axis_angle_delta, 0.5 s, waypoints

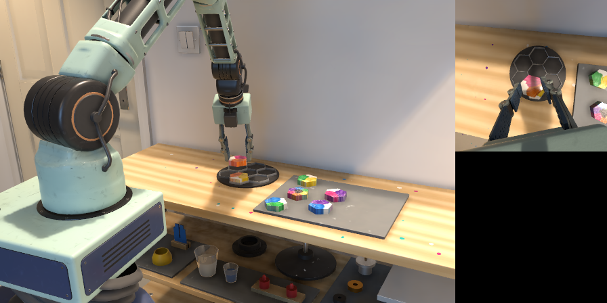R 658 11 85, 35 9 -93, 27 -96 1, 48. Camera -522 -522 531, 85 41 -32, 42 -91 -5

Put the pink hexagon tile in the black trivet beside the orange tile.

position: 1.5 3.6 -2.3; rotation: 0.05 -0.04 1.00 10.1; gripper: 4.0
